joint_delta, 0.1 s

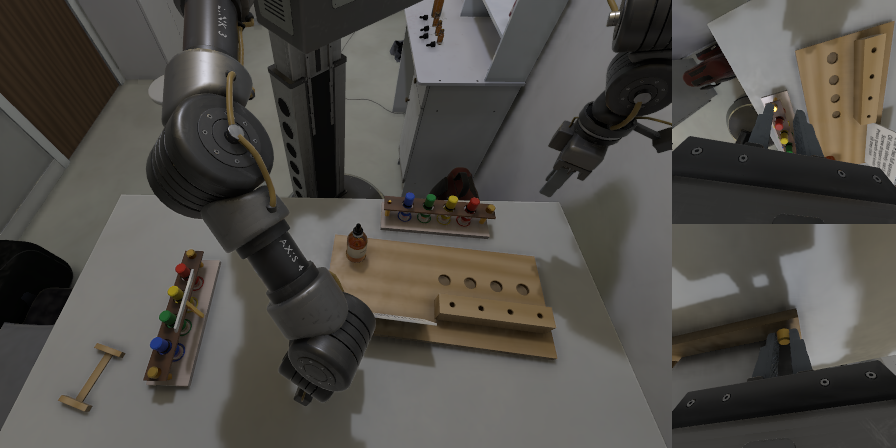R joints 78 38 -125 51 -62 45 -26, 492 -421 45, -33 38 -87, -75 -66 0, 16. L joints 98 -5 -114 60 -72 19 -9, 601 25 213, 0 0 -100, 23 -97 0, 27. Torso joints 787. Base. Camera 636 -520 666, -42 34 -84, 65 76 -1

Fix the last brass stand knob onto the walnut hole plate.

R527486459463481549472484 B500500500
